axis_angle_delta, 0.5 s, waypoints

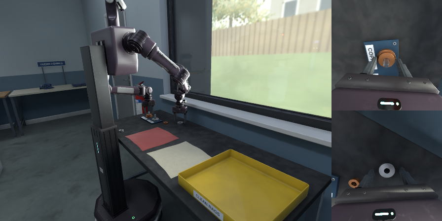R 453 -167 23, 0 0 -100, 33 -94 -1, 72. L 384 143 46, 0 0 -100, 94 -34 0, 57. Base. Camera -572 -1106 526, 65 70 -28, 72 -69 -5

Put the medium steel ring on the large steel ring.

right position: 0.1 -0.1 -1.0; rotation: 0.04 -1.00 0.09 0.2; gripper: 3.4
left position: -0.1 0.0 -0.8; rotation: 0.09 -0.96 0.27 0.1; gripper: 6.4
base: 0.0 0.0 0.0
